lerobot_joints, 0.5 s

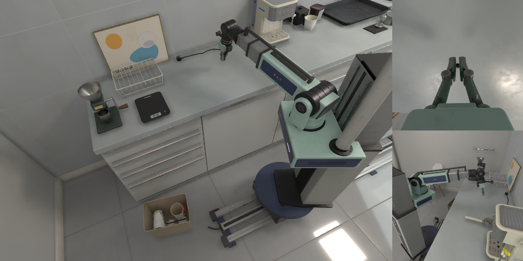R joints 53 100 70 70 -2 -85 4, 437 -522 1002, 14 -23 -96, -84 -55 1, 6. Torso joints 622. Base. Camera 460 754 1815, 11 -64 -76, -99 -6 -10
{"j1.pos": 52.9, "j2.pos": 100.5, "j3.pos": 70.0, "j4.pos": 70.0, "j5.pos": -1.5, "j6.pos": -85.1, "j7.pos": 3.7, "grip.pos": 7, "t1.pos": 622.1, "forward.pos": 0.0, "left.pos": 0.0, "turn_left.pos": 0.0}

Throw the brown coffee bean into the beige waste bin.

{"j1.pos": 38.3, "j2.pos": 100.8, "j3.pos": 60.1, "j4.pos": 60.1, "j5.pos": -1.4, "j6.pos": -85.5, "j7.pos": 3.4, "grip.pos": 4, "t1.pos": 622.1, "forward.pos": 0.0, "left.pos": 0.0, "turn_left.pos": 0.0}
